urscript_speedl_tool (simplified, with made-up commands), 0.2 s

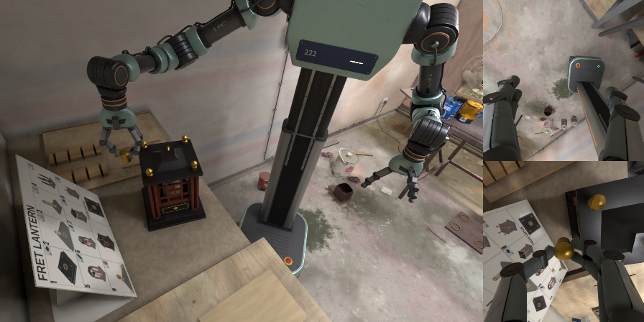R -284 551 609, 2 100 -9, 97 0 23, 23, tips 0 -21 145, 12 19 146, -12 18 146. L 552 614 597, 0 100 0, -96 0 27, 126, tips 0 75 145, 12 -74 147, -12 -74 147. Base. Camera 1669, 7 67 74, 99 -11 0

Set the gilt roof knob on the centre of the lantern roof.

right: speedl(in_tool([-0.001, 0.003, -0.002, 0.01, 0.00, 0.00]), a=5)
right: rq_move(239)
right: set_thumb([0.000, 0.000, 0.000])
right: set_index([0.000, 0.000, 0.000])
right: set_middle([0.000, 0.000, 0.000])
left: speedl(in_tool([-0.001, -0.003, 0.001, -0.01, 0.00, 0.00]), a=5)
left: rq_move(0)
left: set_thumb([0.000, 0.000, 0.000])
left: set_index([0.000, 0.000, 0.000])
left: set_middle([0.000, 0.000, 0.000])
set_base([0.000, 0.002, 0.00])
